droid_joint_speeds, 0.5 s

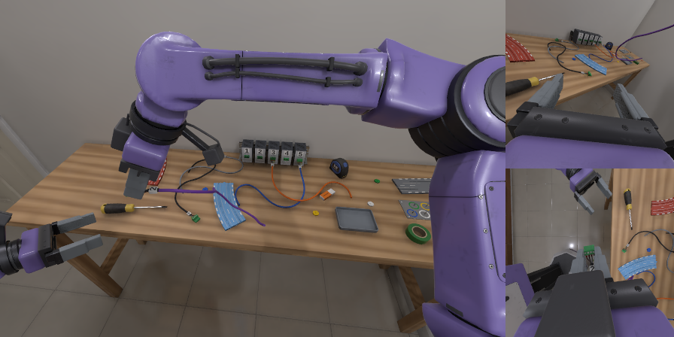R joints 134 18 77 93 -25 -72 10, 434 99 1146, 11 49 -87, 98 -19 1, 19. L joints 137 65 10 98 46 -62 81, 529 280 941, 38 -90 -22, -89 -42 19, 94. Torso joints 693. Base. Camera 131 -22 1417, 72 -20 -67, -27 -96 0

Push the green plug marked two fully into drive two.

[-0.03, -0.03, -0.01, -0.05, 0.00, -0.01, -0.02, 1.00, -0.08, -0.03, 0.05, -0.05, 0.03, -0.03, 0.01, 0.00, 0.000, 0.066, 0.001, 0.098]
